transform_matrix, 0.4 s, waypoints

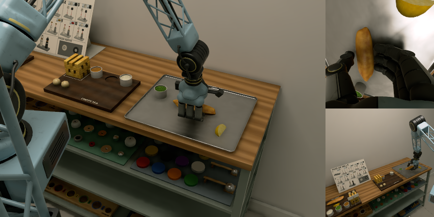R 550 -430 871, 22 -7 -97, -94 27 -23, 56, tips 0 -85 176, 30 -6 165, 0 -6 165, -30 -6 165. Camera -404 -405 1600, 80 8 -60, 10 -99 1
matrix: -0.274 -0.937 0.217 0.550 -0.962 0.266 -0.067 -0.430 0.005 -0.227 -0.974 0.871; gripper: 0.056; thumb: 0.000 -0.085 0.176; index: 0.030 -0.006 0.165; middle: 0.000 -0.006 0.165; ring: -0.030 -0.006 0.165

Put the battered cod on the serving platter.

matrix: -0.274 -0.937 0.217 0.551 -0.962 0.266 -0.066 -0.430 0.004 -0.227 -0.974 0.871; gripper: 0.040; thumb: 0.000 -0.068 0.179; index: 0.030 -0.005 0.166; middle: 0.000 -0.007 0.165; ring: -0.030 -0.005 0.165
